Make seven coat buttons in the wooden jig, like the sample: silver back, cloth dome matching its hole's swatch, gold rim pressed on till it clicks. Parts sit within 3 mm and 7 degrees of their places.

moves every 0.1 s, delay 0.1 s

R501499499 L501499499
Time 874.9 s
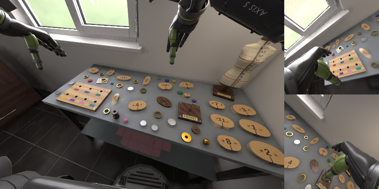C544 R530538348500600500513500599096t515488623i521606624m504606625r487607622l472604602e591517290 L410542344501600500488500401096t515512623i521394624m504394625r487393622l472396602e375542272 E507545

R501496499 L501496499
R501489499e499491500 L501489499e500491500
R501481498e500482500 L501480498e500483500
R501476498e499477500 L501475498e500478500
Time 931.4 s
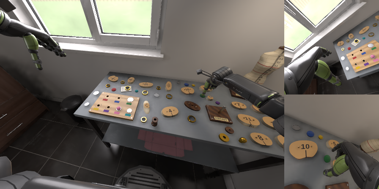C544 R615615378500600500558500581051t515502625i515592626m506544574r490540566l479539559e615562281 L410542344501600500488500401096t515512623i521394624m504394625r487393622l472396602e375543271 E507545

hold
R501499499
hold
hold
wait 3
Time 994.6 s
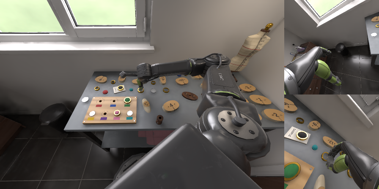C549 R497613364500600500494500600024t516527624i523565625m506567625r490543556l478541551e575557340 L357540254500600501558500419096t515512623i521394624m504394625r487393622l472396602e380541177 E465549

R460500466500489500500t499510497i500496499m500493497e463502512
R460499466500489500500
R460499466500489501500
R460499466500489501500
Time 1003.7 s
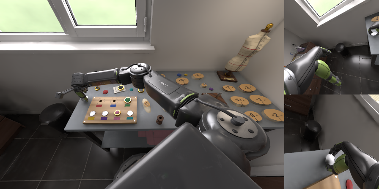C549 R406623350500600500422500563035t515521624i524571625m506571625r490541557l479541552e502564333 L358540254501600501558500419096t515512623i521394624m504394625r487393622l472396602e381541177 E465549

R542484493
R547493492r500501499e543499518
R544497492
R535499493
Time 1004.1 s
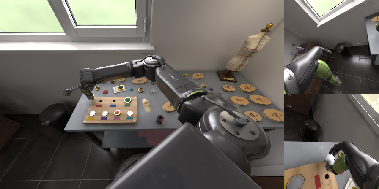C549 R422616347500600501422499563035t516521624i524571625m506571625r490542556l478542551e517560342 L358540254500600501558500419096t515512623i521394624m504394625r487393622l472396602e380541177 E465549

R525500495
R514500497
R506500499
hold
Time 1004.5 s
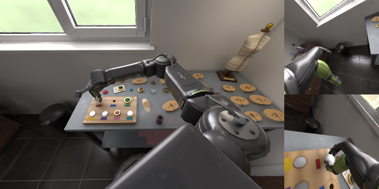C549 R432616345500600500422500563035t516521624i524571625m506571625r490542556l478542551e527560344 L358540254500600501558500419096t515512623i521394624m504394625r487393622l472396602e380541177 E465549

hold
hold
R501508500
R501517500
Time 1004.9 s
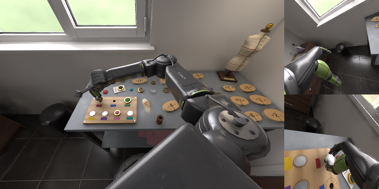C549 R433617345500600500422500563035t516521624i524571625m506571625r490542556l478542551e528560345 L358540254500600501558500419096t515512623i521394624m504394625r487393622l472396602e380541177 E465549

R501516500
R501509500
hold
hold
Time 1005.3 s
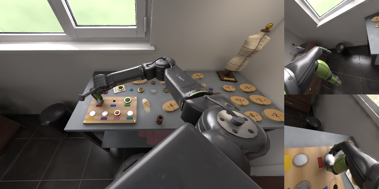C549 R433623345500600500422500563035t516521624i524571625m506571625r490542556l478542551e527563344 L358540254500600501558500419096t515512623i521394624m504394625r487393622l472396602e380541177 E465549

hold
Rt500509499i499496500m500495499
Rt499500500i500499500m500499500
Rt500498500i500502500m500502500
Rt500497500i500504500m500504500
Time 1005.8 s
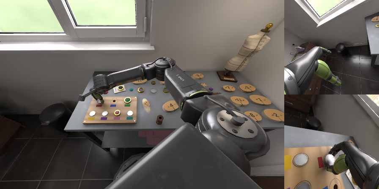C549 R433623345500600500422500563037t515519625i524571625m506572625r490542556l478542551e527564344 L358540254500600501558500419096t515512623i521394624m504394625r487393622l472396602e380541177 E465549

Rt500496500i500506500m500507500r500499502l500499501
Rt500496500i500505500m500507500r500497503l501498505
Rt500498500r500498506l500499504
Rm500503500r500499504l501498504
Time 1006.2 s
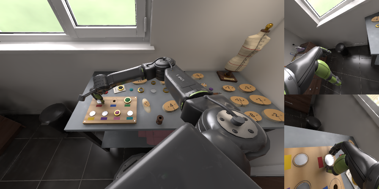C549 R433623345500600500422500563048t515515625i524578625m506579625r490540558l478540553e527564344 L358540254500600501558500419096t515512623i521394624m504394625r487393622l472396602e380541177 E465549

Rr500500503l500499504
Rr500500502l501499504
Rr500500502
Rr500500502
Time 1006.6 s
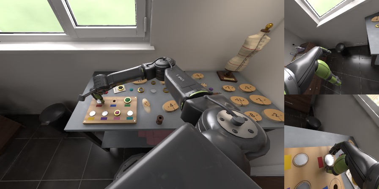C549 R433623345500600500422500563049t515515624i524578625m506580625r490540563l479539559e527564344 L358540254500600501558500419096t515512623i521394624m504394625r487393622l472396602e380541177 E465549

R501496500m500499500r500500502l500500501
R501490500r500500502
R506483501500501500500
R516478504500502500500m500499500
R528480507500503500500
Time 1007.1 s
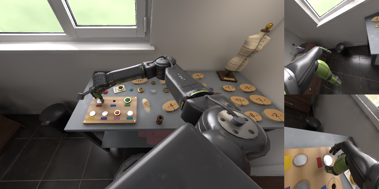C549 R434619346500600500423500564049t515515624i524578625m506579625r490540566l479539560e528562344 L358540254501600501558500419096t515512623i521394624m504394625r487393622l472396602e380541177 E465549

R541487511500505500500
R547494513500505500500
R549498514500505500500
R549499513500505500500
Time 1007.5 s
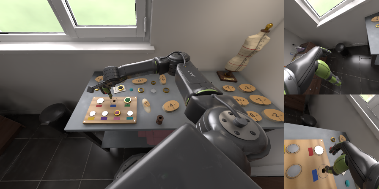C549 R449613350500600500427500568048t515515624i524578625m506579625r490540566l479539560e544558346 L358540254500600501558500419096t515512623i521394624m504394625r487393622l472396602e380541177 E465549

R549499513499505500500
R549499514499505500500
R549499514500505499500
R549499513500505499500
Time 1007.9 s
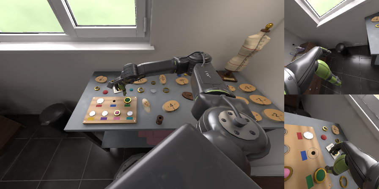C549 R471613356499600500433500574048t515515624i524578625m506579625r490540566l479539560e564557344 L357540254501600501558500419096t515512623i521394624m504394625r487393622l472396602e380541177 E465549

R549500513500505500500
R549500513500505500500
R548499513500505500500
R548500514500505500500
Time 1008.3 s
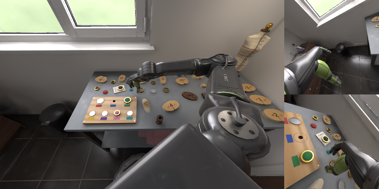C549 R492613362500600500439500579048t515515624i524578625m506579625r490540566l479539560e584556335 L357540254500600501558500419096t515512623i521394624m504394625r487393622l472396602e380541177 E465549

R548501514500505500500
R545502513500505500500
R539505511500505499500
R530507508500504499500
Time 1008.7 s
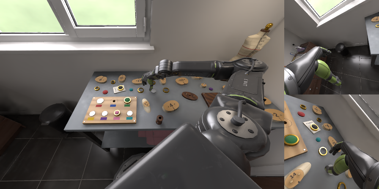C549 R513614368499600500445499583048t515515624i524578625m506579625r490540566l479539560e599554324 L357540254500600501558500419096t515512623i521394624m504394625r487393622l472396602e380541177 E465549

R519507505500503500500
R510505503
R504502501
R501500500
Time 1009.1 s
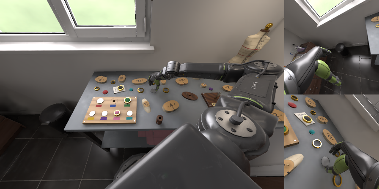C549 R522617371500600500449500586048t515515624i524578625m506579625r490540566l479539560e603554319 L357540254500600501558500419096t515512623i521394624m504394625r487393622l472396602e380541177 E465549

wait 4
R499500500
R498500500
hold
hold
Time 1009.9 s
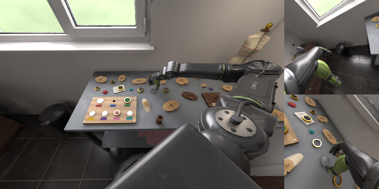C549 R522617371500600500449500586048t515515624i524578625m506579625r490540566l479539560e603554319 L357540254500600501558500419096t515512623i521394624m504394625r487393622l472396602e380541177 E465549

hold
R501506499
R501514499
R500519500
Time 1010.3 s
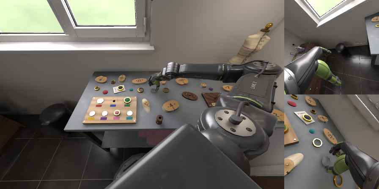C549 R522619371500600500449500586048t515515624i524578625m506579625r490540566l479539560e603554319 L357540254500600501558500419096t515512623i521394624m504394625r487393622l472396602e380541177 E465549

R500520500
R500514500
R500507500
R500502500
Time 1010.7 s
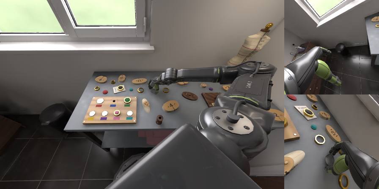C549 R522627371500600500449500586048t515515624i524578625m506579625r490540566l479539560e602555321 L357540254500600501558500419096t515512623i521394624m504394625r487393622l472396602e380541177 E465549

hold
hold
Rt500505500i500495500m500495500
hold
Rt500505500i500495500m500495500
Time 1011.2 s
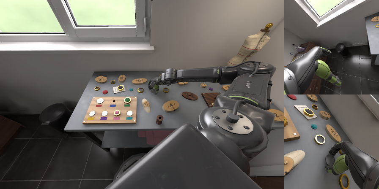C549 R522627371500600500449500586044t515517625i524576625m506576625r490540566l479539560e602555321 L357540254500600501558500419096t515512623i521394624m504394625r487393622l472396602e380541177 E465549

R501500500t500504500i500495500m500495500
Rt500504500i500495500m500495500
Rt500501500i500499500m500499500
Rt500508498i499498499m500498499r500501499l500500499
Rt501515497i499495499m500495498r500500497l501500497
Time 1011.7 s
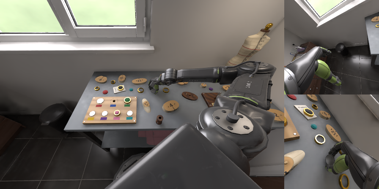C549 R522627371500600500449500586038t515519625i524572626m506572626r490540566l479539560e602555321 L357540254500600501558500419096t515512623i521394624m504394625r487393622l472396602e380541177 E465549

Rt501518496i499492498m500492497
Rr500500497l501501497
Rt501517496i499491498m500491497r500500497l501501497
hold
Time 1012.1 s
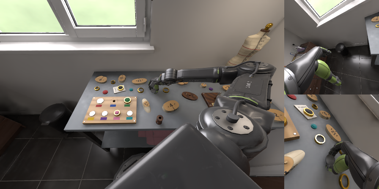C549 R522627371500600500449500586035t515522624i524571625m506572625r490540562l479539556e602555321 L357540254500600501558500419096t515512623i521394624m504394625r487393622l472396602e380541177 E465549

Rm500491498r500500497l500500498
hold
Rr500501497l500500498
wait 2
R500493499r499501499l500501499
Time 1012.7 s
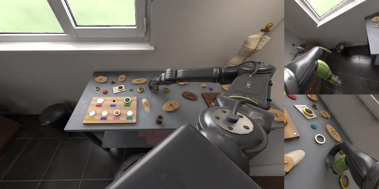C549 R522627371500600500449500586035t516522624i524571625m506572625r490541558l479540552e602555321 L357540254500600501558500419096t515512623i521394624m504394625r487393622l472396602e380541177 E465549

R499485499
R494476497
R486470494500499500500r500501499l500501499
R472474489500498500500
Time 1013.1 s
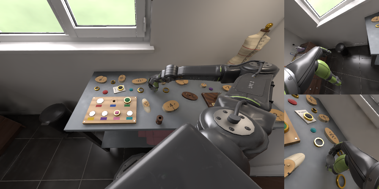C549 R520620370500600500449500586035t516522624i524571625m506572625r490541557l478541552e602555320 L357540254500600501558500419096t515512623i521394624m504394625r487393622l472396602e380541177 E465549

R459482485e477500524
R453490483499498500500e468500529
R452496482
R451499480500498500500
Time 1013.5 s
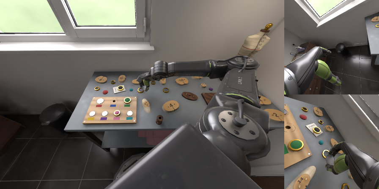C549 R502613364500600500446500584035t516522624i524571625m506572625r490542556l478542551e593554329 L357540254500600501558500419096t515512623i521394624m504394625r487393622l472396602e380541177 E465549

R451499481
R451499481500499500500
R452499481500498500500
R452500481
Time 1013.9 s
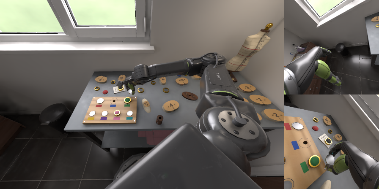C549 R480613355500600500444500583035t516522624i524571625m506572625r490542556l478542551e574557340 L357540254500600501558500419096t515512623i521394624m504394625r487393622l472396602e380541177 E465549

R454501482500498500500e449502512
R459503483
R465504485500498501500
R476505490
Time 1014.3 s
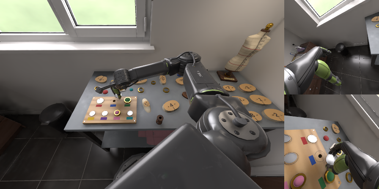C549 R461614347501600500442501582035t516522624i524571625m506572625r490542556l478542551e552558346 L357540254500600501558500419096t515512623i521394624m504394625r487393622l472396602e380541177 E465549

R486505494
R494503497
hold
hold
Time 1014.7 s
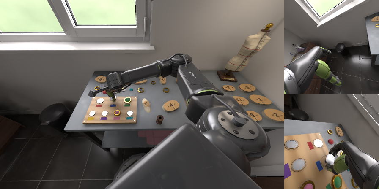C549 R455616345500600500441500581035t516522624i524571625m506572625r490542556l478542551e544560346 L358540254500600501558500419096t515512623i521394624m504394625r487393622l472396602e380541177 E465549

hold
hold
R502499500
R503499500
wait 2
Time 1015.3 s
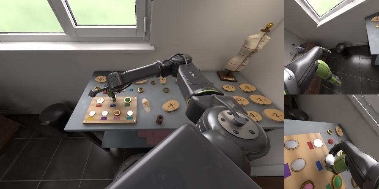C549 R455616345500600500441500581035t516522624i524571625m506572625r490542556l478542551e544560346 L358540254500600501558500419096t515512623i521394624m504394625r487393622l472396602e380541177 E465549

hold
R501509500
R501517500
R501515500
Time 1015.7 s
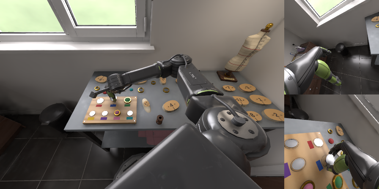C549 R455619345500600499441500581035t516522624i524571625m506572625r490542556l478542551e544561346 L358540254500600501558500419096t515512623i521394624m504394625r487393622l472396602e380541177 E465549

R501508500
R501503500
R501500500
hold
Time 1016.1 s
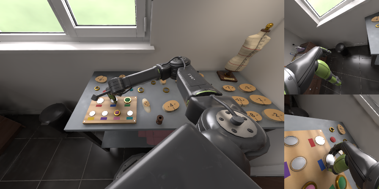C549 R455622345500600500441500581035t516522624i524571625m506572625r490542556l478542551e544563346 L358540254500600501558500419096t515512623i521394624m504394625r487393622l472396602e380541177 E465549

hold
Rt500509499i499496500m500495499
Rt500500499i500499500m500499500
Rt500498500i500502500m500502500
Rt500496500i500504500m500505500
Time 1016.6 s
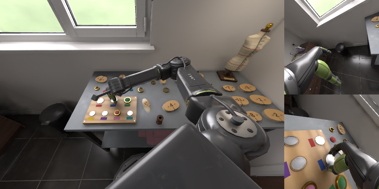C549 R455622345500600500441500581037t515520624i524571625m506572625r490542556l478542551e544564346 L358540254500600501558500419096t515512623i521394624m504394625r487393622l472396602e380541177 E465549

Ri500505500
hold
Rm500502500
hold
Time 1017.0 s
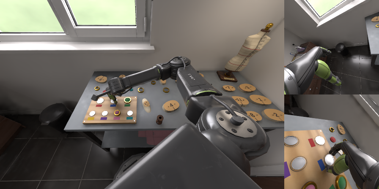C549 R455622345500600500441500581045t515517624i524576625m506577625r490542556l478542551e544563346 L358540254500600501558500419096t515512623i521394624m504394625r487393622l472396602e380541177 E465549

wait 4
R501495500
R501489500
R501483500r500500503l500499503
R501482499r500499504
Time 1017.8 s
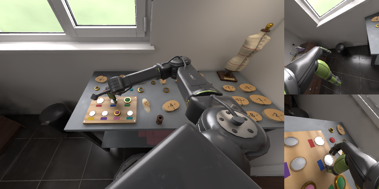C549 R455620345500600500441500581046t515517624i524577625m506578625r490542556l478542551e544562346 L358540254500600501558500419096t515512623i521394624m504394625r487393622l472396602e380541177 E465549

R501486500i500501500r500497505l501498506
R501492500r500499506
Rl500500503
Rr500501503l500500502
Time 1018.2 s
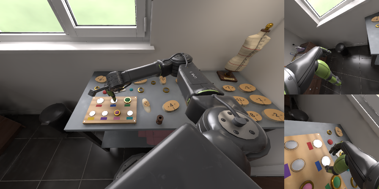C549 R455615345500600500441500581046t515517624i524577625m506578625r490540562l479539557e544560346 L358540254500600501558500419096t515512623i521394624m504394625r487393622l472396602e380541177 E465549

Rr500500502l500500502
Rt500499500i500501500m500499500
Rt500493501i498508501m499491497
Rt500483501i495519501m499474480
Rt500476499i493522499m500468460
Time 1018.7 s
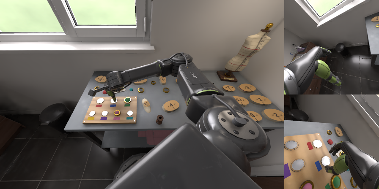C549 R455615345500600500441500581048t515515625i524580626m506575625r490540566l478539559e544560346 L358540254500600501558500419096t515512623i521394624m504394625r487393622l472396602e380541177 E465549

Rt500479498i494519497m500479460
Ri496510497m501493472
Rt500495499
Rm501499494
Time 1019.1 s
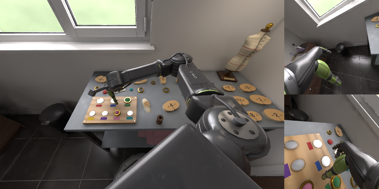C549 R455615345500600500441500581070t515489623i516605624m506544580r490540566l478539559e544560346 L358540254500600501558500419096t515512623i521394624m504394625r487393622l472396602e380541177 E465549

hold
hold
hold
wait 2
R505495503t500505501i499490502
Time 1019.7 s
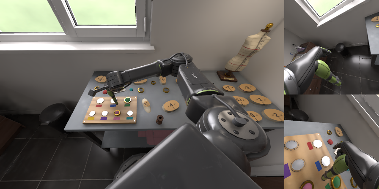C549 R455615345500600500441500581071t515488623i516605623m507543574r490540566l478539559e544560346 L358540254500600501558500419096t515512623i521394624m504394625r487393622l472396602e380541177 E465549

R509492508t500511501i500481497
R517494517t500514500i500483495
R524497526t500512496i500486486
R528499531t500511491i501489486
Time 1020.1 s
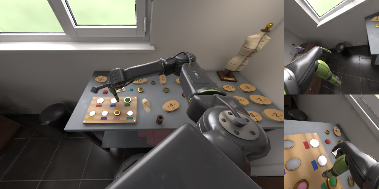C549 R459613349500600500441500581052t515499624i515587622m507543574r490540566l478539559e549558346 L358540254501600501558500419096t515512623i521394624m504394625r487393622l472396602e380541177 E465549

R530500533t500513484i501489490
R531501533t501511486i501497496
R530502533t500510491i500497499
R526505529t499500501i500496499
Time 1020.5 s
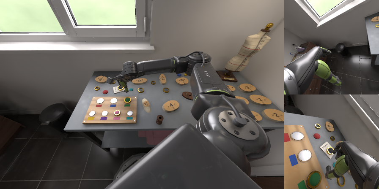C549 R471613364500600499441500581029t516515610i516575608m507543574r490540566l478539559e563558344 L357540254500600501558500419096t515512623i521394624m504394625r487393622l472396602e380541177 E465549

R522507523t500503500i500498500
R516508516t500503498i500498499
R510507509t501508496i501495498m500500497r500500498l501500498
R504503503t501501499i500501500m499500500r500500501l501500500
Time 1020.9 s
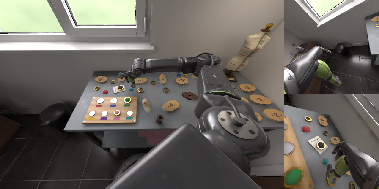C549 R481616374500600499441500581023t516520608i517572607m507543574r490540566l478539559e571558341 L357540254500600501558500419096t515512623i521394624m504394625r487393622l472396602e380541177 E465549

Rm500500501r500500501
R501499499
hold
hold
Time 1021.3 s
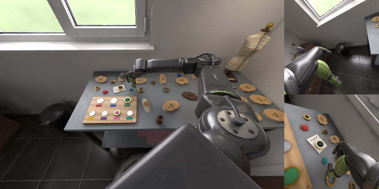C549 R482617375500600500441500581022t517521606i517573607m506543574r490540566l479539559e571558341 L357540254500600501558500419096t515512623i521394624m504394625r487393622l472396602e380541177 E465549

hold
hold
R500499499
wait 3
R500505500
